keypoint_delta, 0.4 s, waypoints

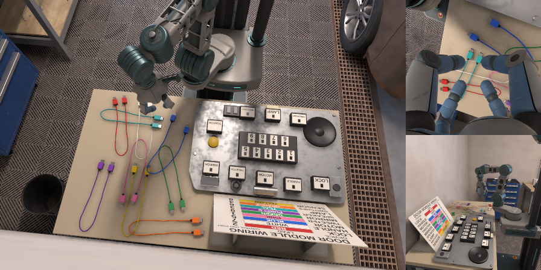R -148 854 477, 7 99 15, -53 16 -83, 42, tips 0 -31 158, 31 0 158, 0 31 158, -31 0 158. Base. Camera 1074, 1 93 38, 100 -1 0

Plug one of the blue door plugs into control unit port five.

R507531500531496490475498544t500500500i500500500m500500500r500500500 B500500500
